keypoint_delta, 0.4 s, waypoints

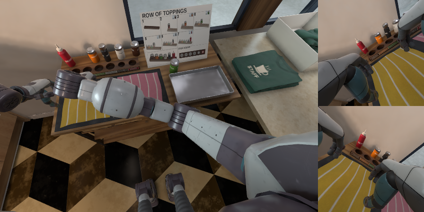R -346 579 371, 0 100 1, -19 -1 98, 59, tips 22 18 153, 34 97 155, 9 97 155. L -533 584 334, 0 100 1, 20 1 -98, 58, tips 21 -19 153, 34 -97 154, 9 -97 154. Base. Camera 1421, 0 90 44, 100 0 0

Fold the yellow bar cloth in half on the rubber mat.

R507515502499500505500500496t500500500i500500500m500501500 L508514501500500496498500505t500500500i500500500m500500500 B500500500
